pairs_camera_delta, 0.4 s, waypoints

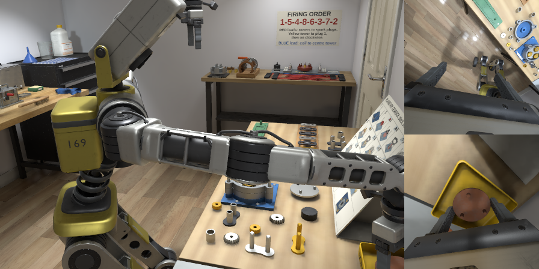R 402 271 723, 13 94 32, 84 -27 46, 83. L -29 -337 1307, 3 94 35, 24 33 -91, 110. Base. Camera 1366, -3 -94 -35

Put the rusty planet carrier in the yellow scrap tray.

R: position x=+0 y=+0 z=+0 grip=+14 | L: position x=+0 y=+0 z=+0 | base forward=+0 left=+0 turn_left=+0.0
